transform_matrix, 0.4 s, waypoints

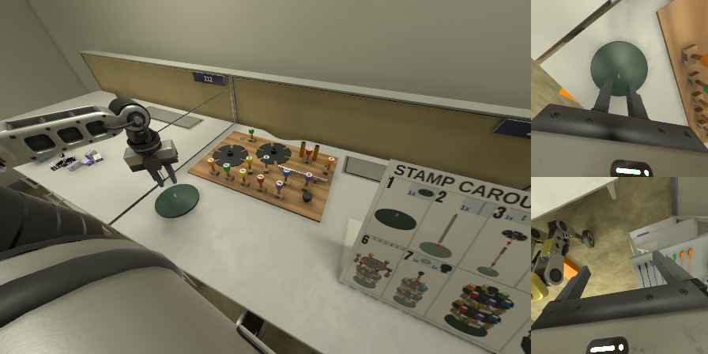R 57 -572 282, 0 0 -100, 0 -100 0, 110. L 273 490 93, 0 0 -100, 80 -60 0, 26. Base. Head 31 45. Camera 110 43 477, 61 37 -70, 52 -85 0
right matrix: 1.000 0.000 0.000 0.057 0.000 -1.000 0.000 -0.572 0.000 0.000 -1.000 0.282; gripper: 0.110
left matrix: 0.603 0.798 0.004 0.273 0.798 -0.603 0.001 0.490 0.003 0.002 -1.000 0.093; gripper: 0.026
base: 0.000 0.000 0.000
head: 0.549 0.779

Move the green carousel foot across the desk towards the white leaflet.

left matrix: 0.603 0.798 0.004 0.274 0.798 -0.603 0.001 0.492 0.003 0.002 -1.000 0.034
head: 0.547 0.779
